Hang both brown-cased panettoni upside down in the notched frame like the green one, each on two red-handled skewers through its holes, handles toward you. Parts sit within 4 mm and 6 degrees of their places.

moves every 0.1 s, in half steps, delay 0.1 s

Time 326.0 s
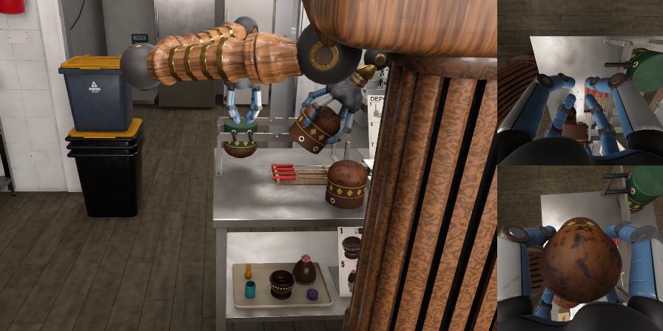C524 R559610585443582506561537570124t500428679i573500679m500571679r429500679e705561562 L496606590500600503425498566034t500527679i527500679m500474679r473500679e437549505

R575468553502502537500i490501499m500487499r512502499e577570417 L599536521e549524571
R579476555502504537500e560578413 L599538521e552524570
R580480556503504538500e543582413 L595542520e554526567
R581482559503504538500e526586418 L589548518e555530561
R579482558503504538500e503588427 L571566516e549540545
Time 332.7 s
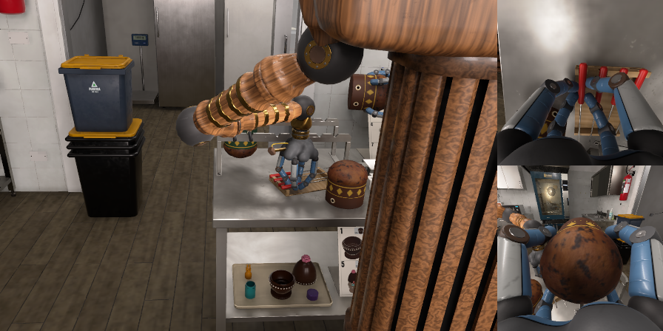C524 R614592629401500515511570570125t500429679i573501679m500573679r430502679e716609520 L546664585501600500406501535023t500527678i515499678m502485678r477502678e464591518

L501404498497496498500e492462526
L502396494494494498500i496503498m497504498e493458529
Rt499503500 L503394488492490497500e492456526
Rt499503500 L510402471487484491500e483444522
Rt499503500 L514412454483480486500e474432517
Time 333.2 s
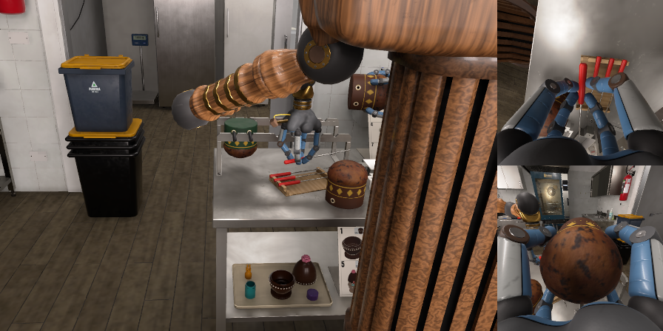C524 R614591629401500515511570570125t500429679i573501679m500573679r430502679e716609520 L546637583504600496404505528023t500527678i515499678m501485678r477502678e461581523

Ri492502500 L518428445481476485500e473446504
L519442438478472483500t500497498i497504498m496504498e482482491
L522450435476472482500e487510479
Ri492501499 L521452437478472483500
L522452435478472483500
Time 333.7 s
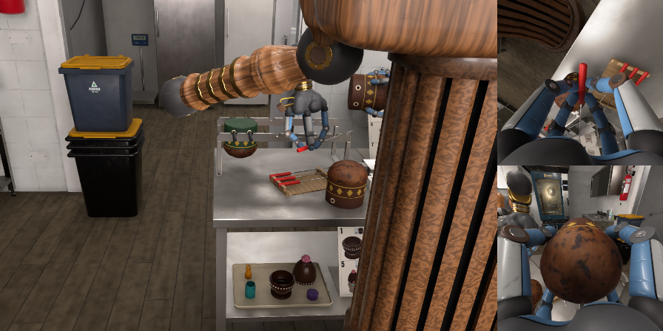C524 R614591629401500515511570570125t500429679i573502679m500573679r430502679e716609520 L552620567521596482402522502023t500527678i515500678m501485678r477502678e454572522

L522450438478472483500
L528448444479472481500
L531446453480472479500
L537440467481474478500e499522480
L540436479484474477500e502518487
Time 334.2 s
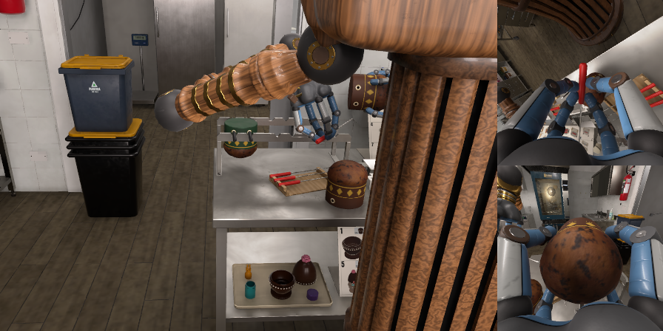C524 R614591628401500515511570570125t500429679i573502679m500573679r430502679e716609520 L561605553543587474411535472023t500527678i515500678m501485678r477502678e452579513

L547434488485472476500e506520492
L549432494488472475500
Rr513503499 L553434499489472473500
L555442503489472473500
L557460509491474474500
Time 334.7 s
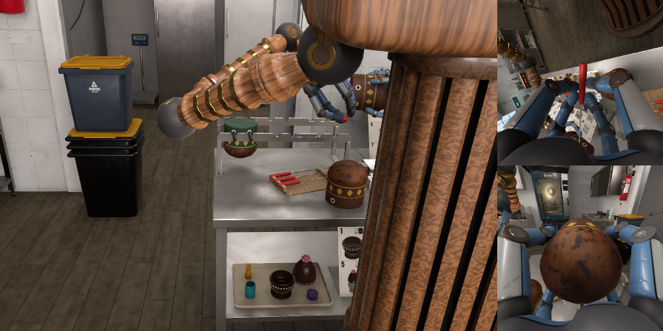C524 R614592629401500515511570570125t500429679i573502679m500573679r430502679e716609520 L575587552566572479431548446023t500527678i515500678m501485678r477502678e453583511

L557478512493478478500
L549492513495482482500e522534496
L536500512499486487500
L518502505500492493500
hold
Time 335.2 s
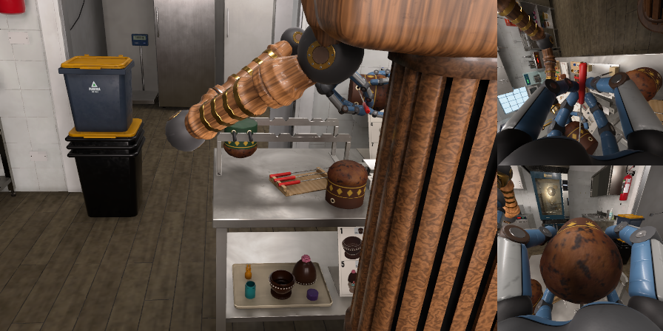C524 R614592629401500515511570570125t500429679i573502679m500573679r430502679e716609520 L588583555579560488449554433023t500527678i515500678m501485678r477502678e459592510

hold
hold
L501498510
L503498521
L505498525503502499500
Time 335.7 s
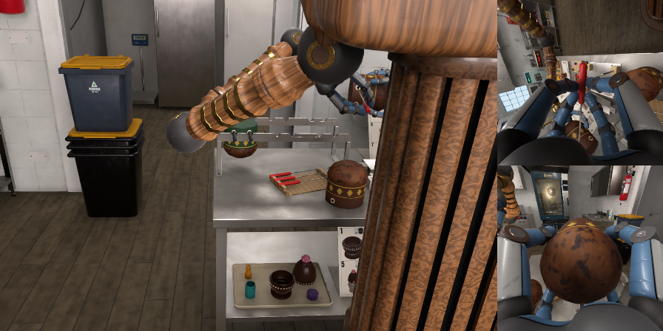C524 R614591628401500515511570570125t500429679i573502679m500573679r430502679e716609520 L588583557580559489450555433023t500527678i515500678m501485678r477502678e459593510

L504498522
L503498524
L504498527500498500500
L507498543
L511498563e517478543
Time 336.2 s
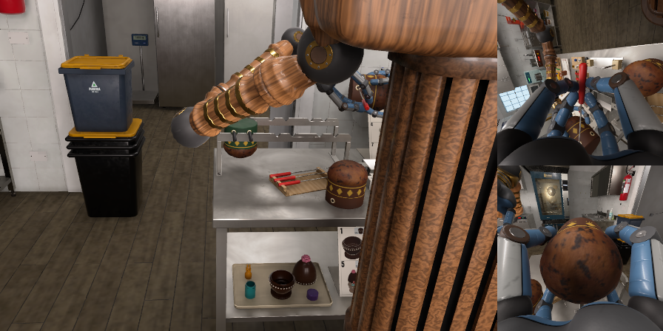C524 R614591628401500515511570570125t500429679i573502679m500573679r430502679e716609520 L589583566580560489449555434023t500527678i515500678m501485678r477502678e462591515

L513498578e523472552
L514498587e528472555
L515498589e533472555
L513498588e536470555
L512498583
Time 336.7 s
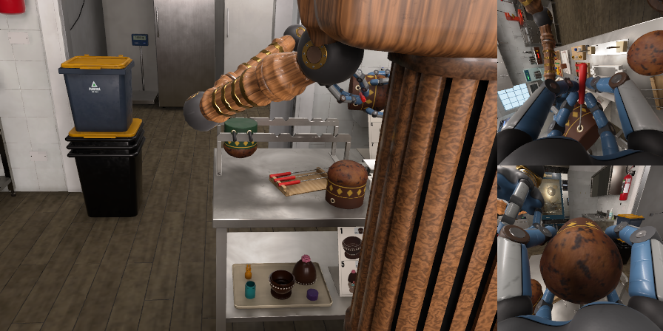C524 R614592629401500515511570570125t500429679i573502679m500573679r430502679e716609520 L593582589580559488449555434023t500527678i515500678m501485678r477502678e468584529

L511498577
L509496559t500496498i498503499r506496497
L506498538
L502498518
hold
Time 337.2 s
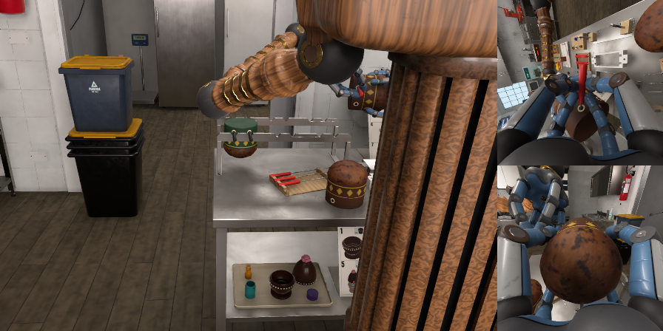C524 R614592629401500515511570570125t500429679i573502679m500573679r430502679e716609520 L596583607580559488449555434022t500527678i515500678m501485678r477502678e476578539

hold
hold
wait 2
Rm499486499 Lt500498499i499501499m498502499r503498498
Lt500501500i499500500m500501500r501500500
Li501500500m500499500r499500500
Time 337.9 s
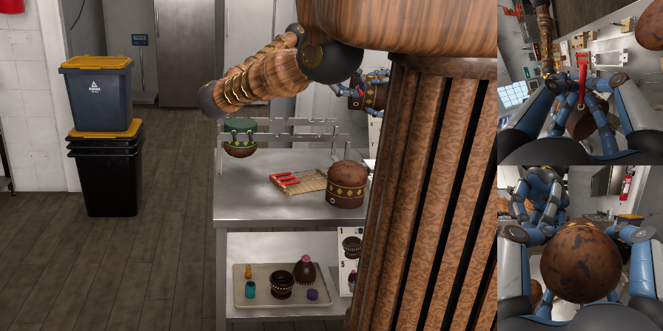C524 R614592629401500515511570570125t500429679i573502679m500573679r430502679e716609520 L596582607580560489450555434023t500527678i515499678m501485678r477502678e477578540

Lt500502500i502501500m500498500r498500500
Lt500502500i502501500m499498500r498499500
hold
Li501500500r499499500
hold
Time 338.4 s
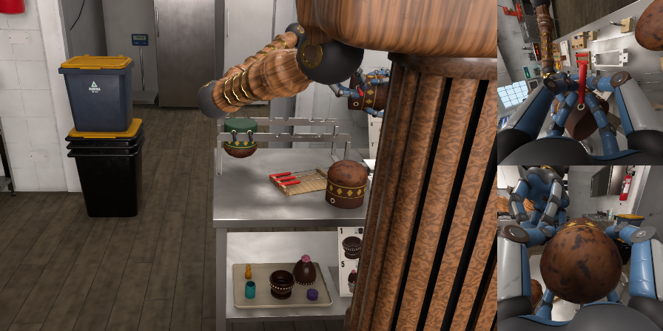C524 R614592629401500515511570570125t500429679i573502679m499573679r429502679e716609520 L596582607580559489450555434027t500530678i517500678m501482678r474502678e476578540

Rm500486499 L489490498t500498500
L470476502t500497500e489480502
L449466504502502501500t500496500i505500500m500494500e480472501
L431462507502506504500t500498500i509500500m500491500r499499500e477468499
L420470509506510509500t500500501e479462503
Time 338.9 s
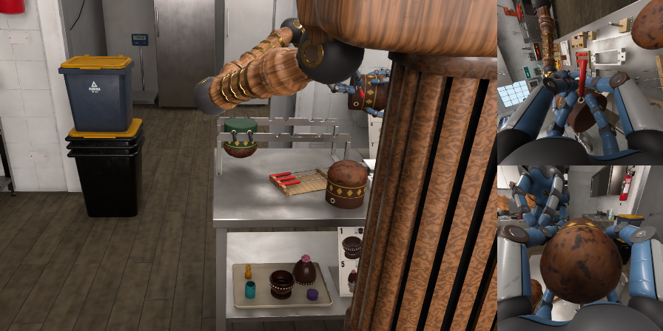C524 R614592629401500515511570570125t500429679i573502679m499573679r429502679e716609520 L591579607580560489449555434026t500528678i518500678m501482679r474502678e473575539

L407484513512518515500e479454506
L412502509514524519500e484454509
L430518504517526521500m499499500e492462509
L449532497516526523500e498468511
L465542491516526523500
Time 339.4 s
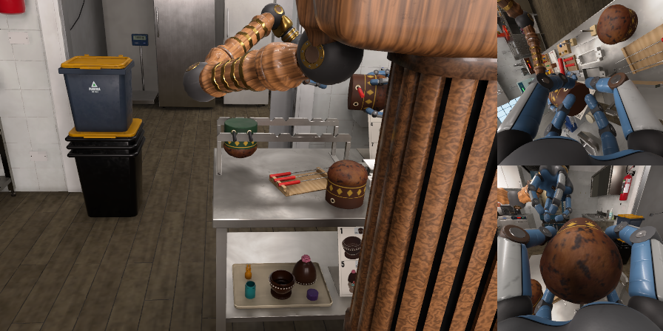C524 R614592629401500515511570570125t500429679i573502679m500573679r429502679e716609520 L567577610568571484432554450034t500527679i527500678m501473679r473501678e467565539

L476548486518526524500
L478550486518526524500
L478548486518526524500
L478550486516526523500e501486506
L478550486516524523500
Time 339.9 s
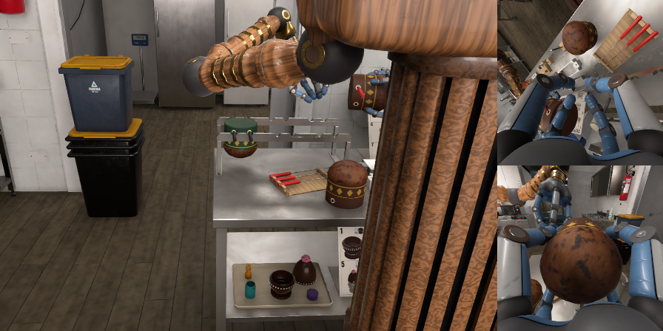C524 R614592629401500515511570570125t500429679i573502679m500573679r429502679e716609520 L558591608547586482412543478034t500527679i527500678m500473678r473501678e466562539

L478548486516524523500
L478548486516526523500
L478548486518526524500
L478550486519526522500e494492498
L478550486517526521500
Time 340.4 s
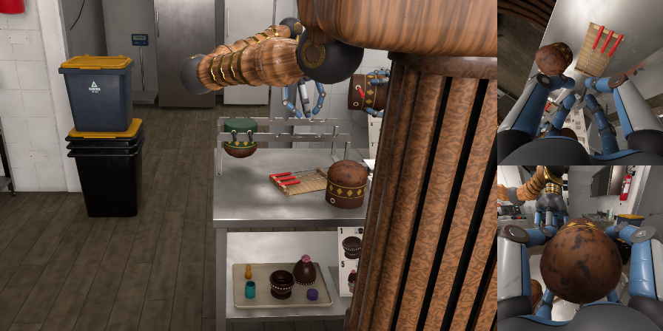C524 R614592629401500515511570570125t500429679i573502679m500573679r429502679e716609520 L551605605524596488403524506034t500527679i527500678m500473678r473501678e465560539

L477552484517524521500
L475558483517524521500
L473570482516522520500
L473586482514518514500e488526478
Ri492502500 L474596488512514508500e489534473
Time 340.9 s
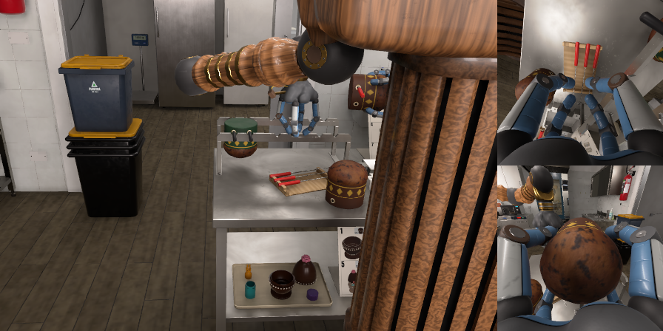C524 R614591628401500515511570570125t500429679i573502679m500573679r429502679e716609520 L544622601502600500405502532034t500527679i527500678m500473678r473501678e462561535

L478598493507508504500e496540478
L483596501505504503500e506542484
L492588509e513540492
L497572512
L499552509
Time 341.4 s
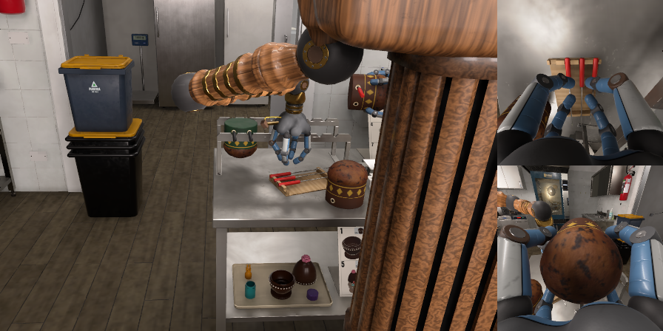C524 R614591629401500515511570570125t500429679i573502679m500573679r429502679e716609520 L539647601498600506408496539034t500527679i527500678m500473678r473501678e461572529

L499530504
hold
hold
hold
hold
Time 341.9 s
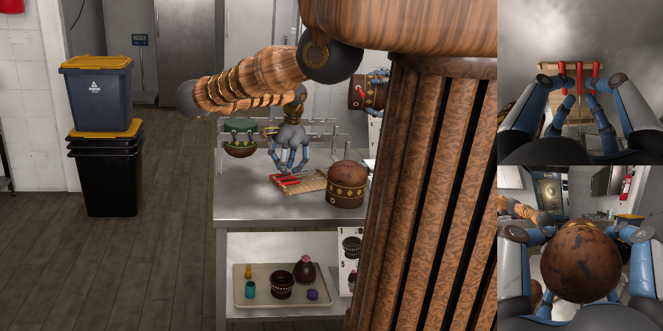C524 R614592629401500515511570570125t500429679i573502679m500573679r429502679e716609520 L538657603498600506408496539034t500527679i527500678m500473678r473501678e463576529

L501514498t500498500i499500500m500502500r501499500
L501530498t500496498i495500498m500505498r505499498
L501536498t500499500i499500500m500501500r501499500
L497532501t500497498i495500498m500505498r505500498
L498526499t500501500i501500500m500499500r499500500
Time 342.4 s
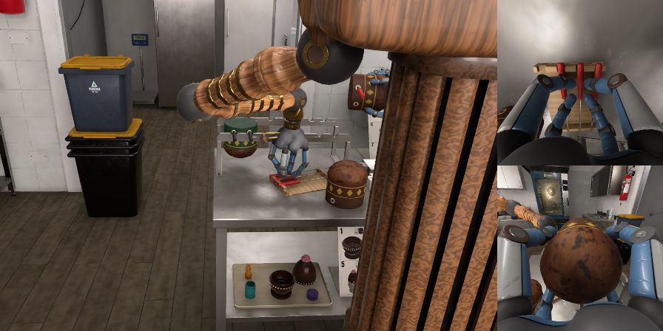C524 R614592629401500515511570570125t500429679i573502679m500573679r429502679e716609520 L539663603498600506408496539029t500524678i524500677m500476678r476500677e464578528

L499522497t500497499i497500499m500504499r503500499
L499512497
Lm500503499
Li498500500
Li499500500m500501500r501500500
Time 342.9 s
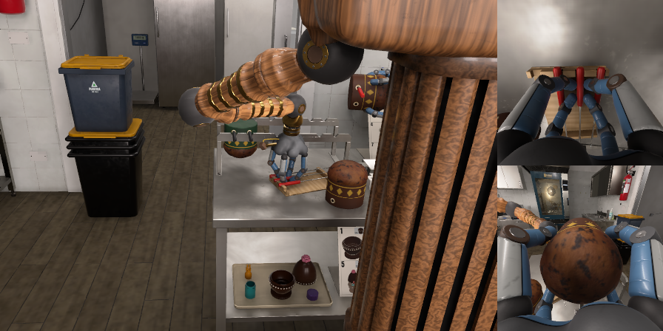C524 R614591628401500515511570570125t500429679i573502679m500573679r429502679e716609520 L538668604498600506408496539025t500523677i522500677m500478677r477500677e465581528

Lt500499500
Lt500499500i501500500
Lt500501500m500499500r499500500
Li502500500
Li501500500
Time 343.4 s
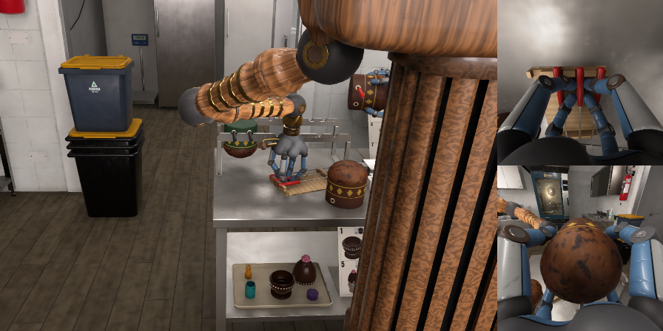C524 R614592629401500515511570570125t500429679i573502679m500573679r429502679e716609520 L538668604498600506408496539025t500523678i522500677m500478678r477500677e465581528

hold
Li501500500
Ri492501500 Lt500500501i502500502m500500501r499500501
Lt500498501i500500502m500502501r502500501
Lt500497501
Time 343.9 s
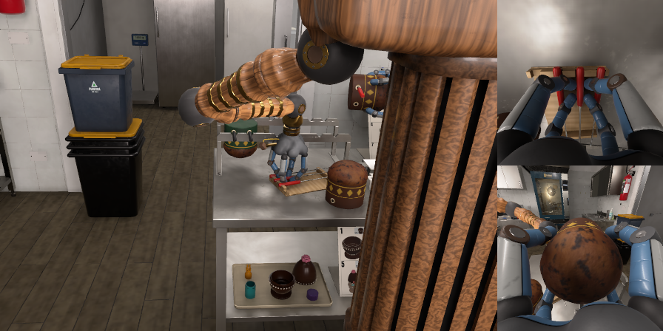C524 R614592629401500515511570570125t500429679i573502679m500573679r429502679e716609520 L538668604498600506408496539027t500524678i523500677m500477678r476500678e465581528

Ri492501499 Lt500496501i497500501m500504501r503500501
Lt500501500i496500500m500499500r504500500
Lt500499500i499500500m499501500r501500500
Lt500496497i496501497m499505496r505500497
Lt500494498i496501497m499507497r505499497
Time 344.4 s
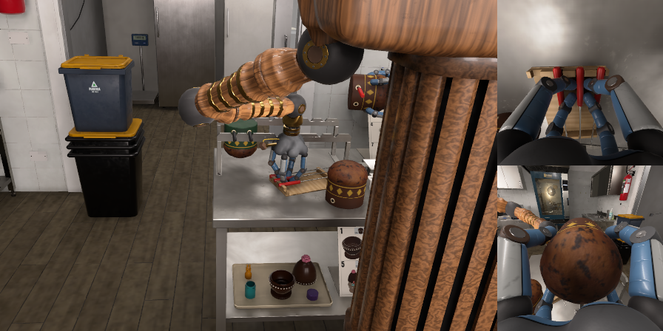C524 R614592629401500515511570570125t500429679i573502679m499573679r429502679e716609520 L538668604498600506408496539024t500522679i521499679m501478679r478501679e465581528

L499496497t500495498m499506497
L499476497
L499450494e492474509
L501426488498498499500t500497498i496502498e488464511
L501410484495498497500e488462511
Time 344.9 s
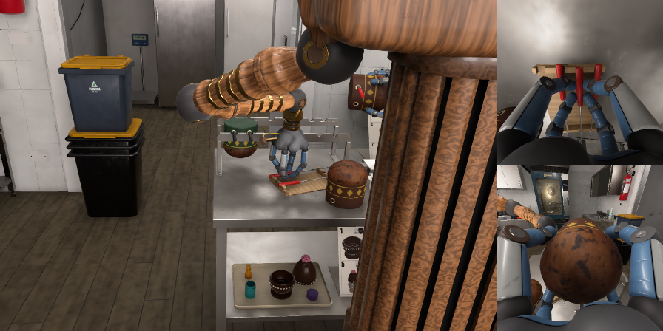C524 R614592629401500515511570570125t500429679i573502679m499573679r429502679e716609520 L538660603498600507408496538020t500520678i521498678m501480678r480501678e463578528

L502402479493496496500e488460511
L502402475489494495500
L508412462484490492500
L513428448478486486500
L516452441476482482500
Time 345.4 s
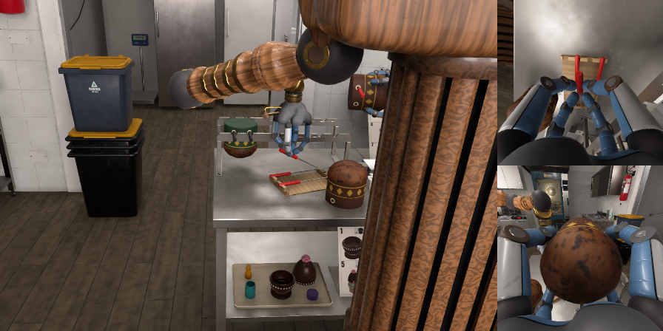C524 R614592629401500515511570570125t500429679i573502679m499573679r429502679e716609520 L540636595504600498405504532015t500519678i520499678m500484676r483500676e459568529

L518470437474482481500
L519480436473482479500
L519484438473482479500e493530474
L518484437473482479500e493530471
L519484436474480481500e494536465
